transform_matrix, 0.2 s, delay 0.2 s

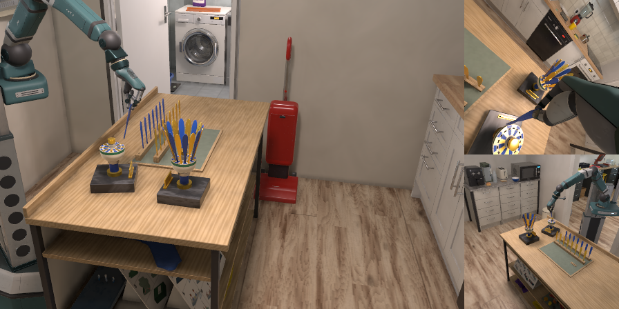R 280 -572 306, -21 9 -97, 54 -82 -19, 0, tips 15 40 124, 17 52 125, 6 45 63. Base. Camera -400 -1989 882, 57 69 -45, 78 -62 3
matrix: 0.813 0.542 -0.211 0.280 0.569 -0.818 0.090 -0.572 -0.124 -0.193 -0.973 0.306; gripper: 0.000; thumb: 0.015 0.040 0.124; index: 0.017 0.052 0.125; middle: 0.006 0.045 0.063
base: 0.000 0.000 0.000

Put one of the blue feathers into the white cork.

matrix: 0.821 0.519 -0.236 0.248 0.555 -0.823 0.123 -0.605 -0.130 -0.232 -0.964 0.302; thumb: 0.016 0.046 0.122; index: 0.018 0.045 0.122; middle: 0.006 0.045 0.062
